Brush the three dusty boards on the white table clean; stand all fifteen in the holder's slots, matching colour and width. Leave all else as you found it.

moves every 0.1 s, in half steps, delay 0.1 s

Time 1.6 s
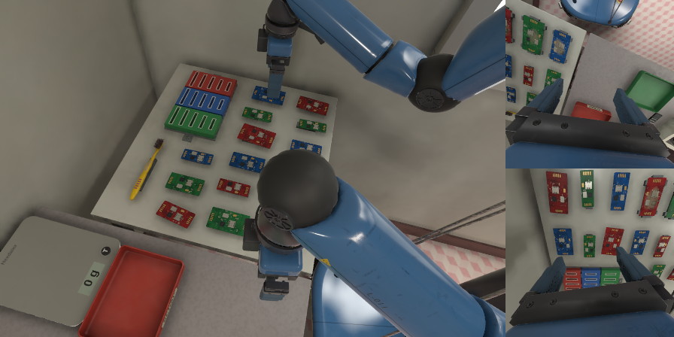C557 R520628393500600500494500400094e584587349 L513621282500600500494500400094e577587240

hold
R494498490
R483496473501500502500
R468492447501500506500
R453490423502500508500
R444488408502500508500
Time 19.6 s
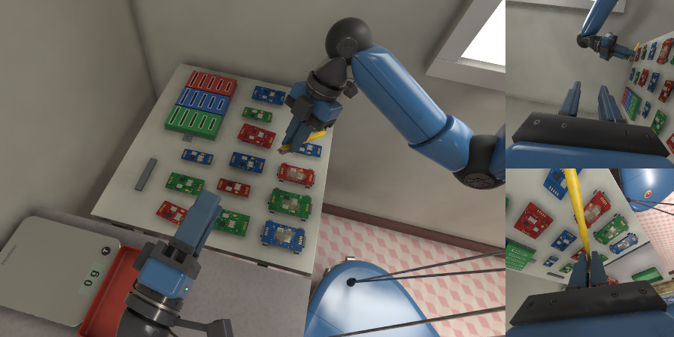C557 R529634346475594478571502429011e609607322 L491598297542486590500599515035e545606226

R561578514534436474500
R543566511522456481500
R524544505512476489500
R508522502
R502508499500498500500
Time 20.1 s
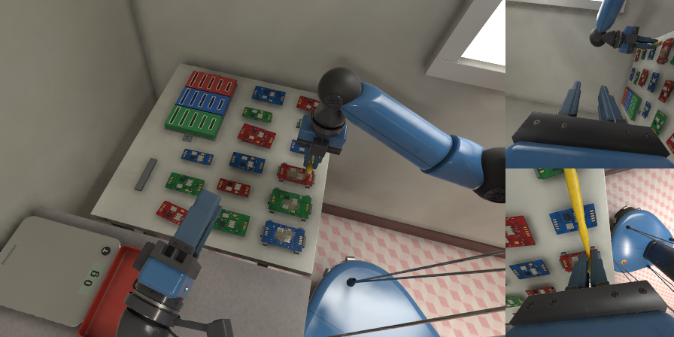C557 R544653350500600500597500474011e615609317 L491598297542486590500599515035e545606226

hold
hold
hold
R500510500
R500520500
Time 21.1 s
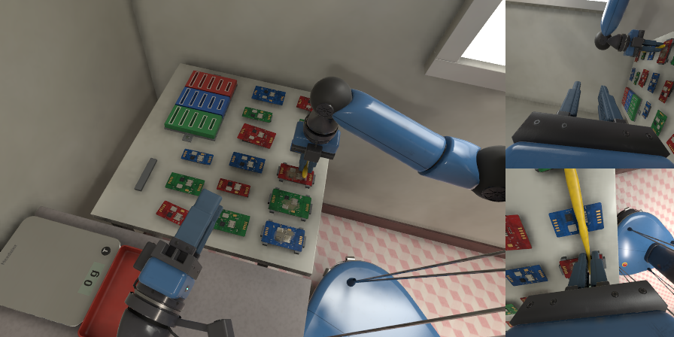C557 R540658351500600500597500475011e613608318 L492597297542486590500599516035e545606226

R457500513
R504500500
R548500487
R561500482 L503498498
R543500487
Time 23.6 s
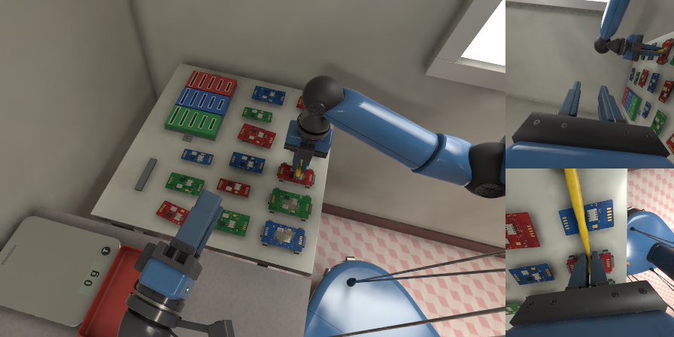C557 R536658352500600500597500475011e610608319 L491598296542486590500599515035e545606226

R506500499
R548500487
R561500482
R550500486
R527500494
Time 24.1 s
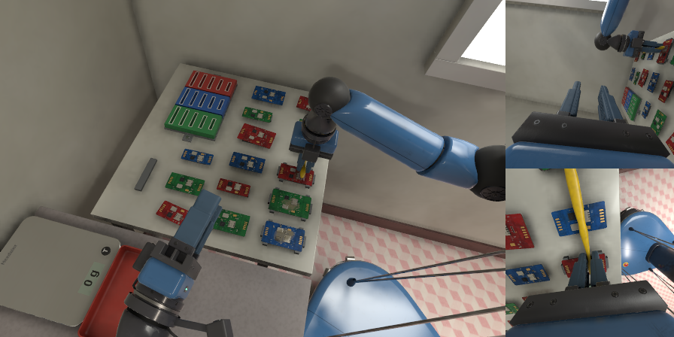C557 R542658350500600500597500475011e613608318 L491598297542486590500599515035e545606226

hold
hold
hold
R499486494
R496474481
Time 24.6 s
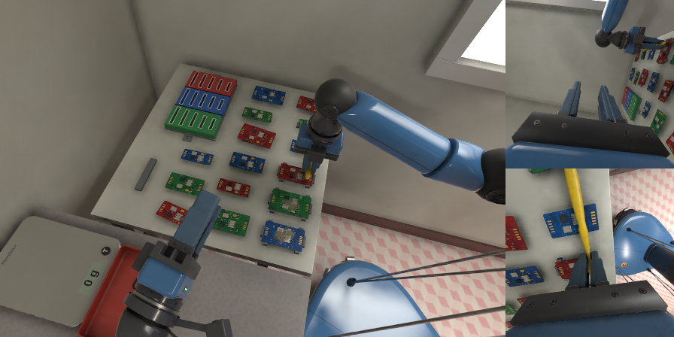C557 R544658350500600500597499475011e616609317 L491598297542486590500599515035e545606226

R489480451
R481492424
R478502419
R481508428
R490516457
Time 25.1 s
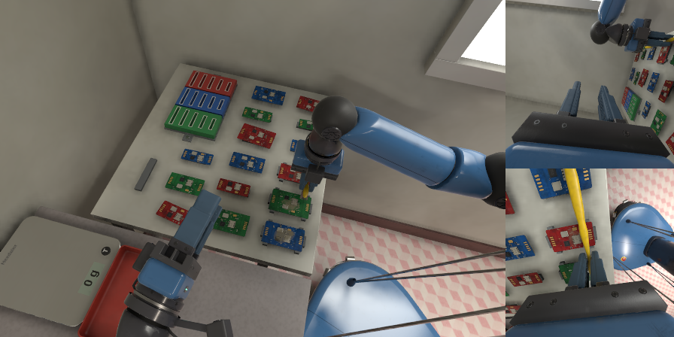C557 R540655334501600500597500475011e616609315 L491598297542486590500599515035e545606226

R497520486
R499516498
R495506503
R470500508
R444500515
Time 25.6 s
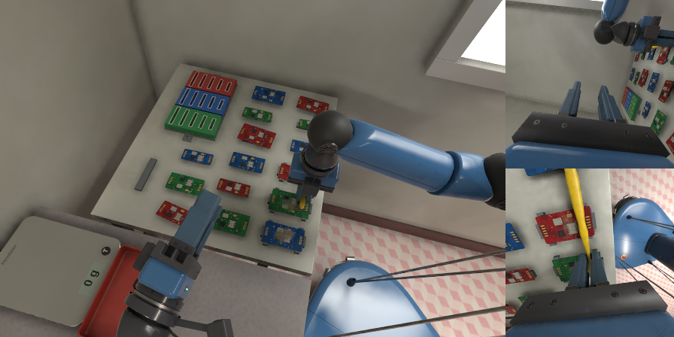C557 R538659330501600499597499475011e616609314 L491598297542486590500599515035e545606226

R437504519
R457502513
R504502500
R549502489
R562502484
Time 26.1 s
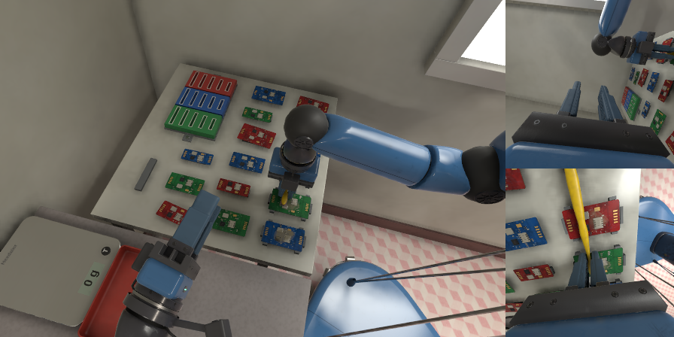C557 R530658332500600500597500475011e606607316 L491598297542486590500599515035e545606226

R546502488
R498502501
R454502512
R443502516
R460502511
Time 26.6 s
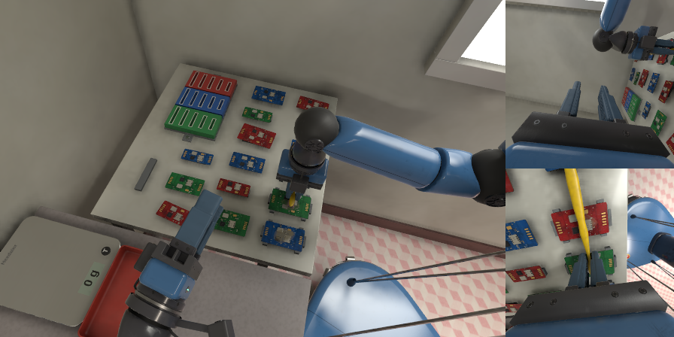C557 R531658332500600500597500475011e610608315 L491598296542486590500599515035e545606226

R506502499
R549502489
R562502484
R546502488
R498502501
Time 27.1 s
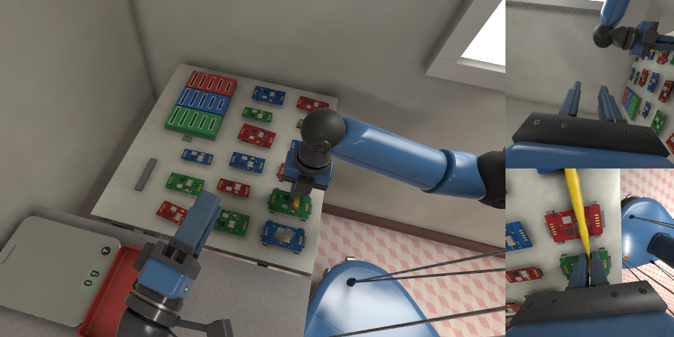C557 R536658331500600500597500475011e613608315 L491598297542486590500599515035e545606226

R454502512
R443502516
R460502511
R506502499
R550502486
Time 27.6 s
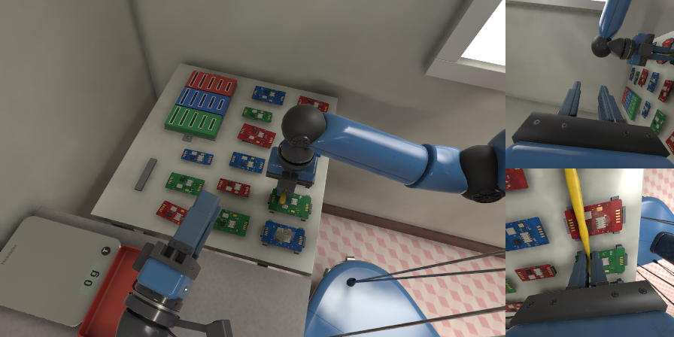C557 R527658333501600500597499475011e605607316 L491598297542486590500599515035e545606226

R562502484
R546502488
R498502501
R454502512
R443502516
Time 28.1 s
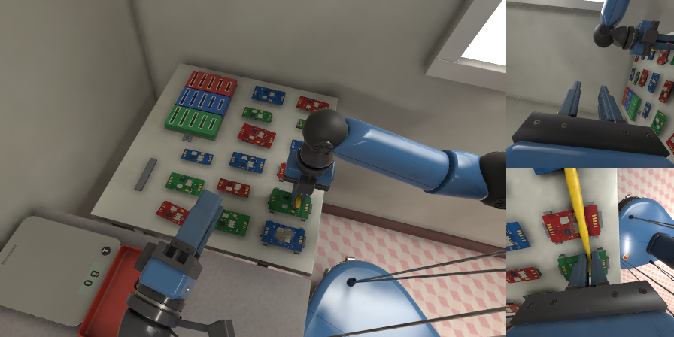C557 R534658331500600500597500475011e613608315 L492597296542486590500599516035e545606226

R460502511
R506502499
R550502486
R562502484
R552502487
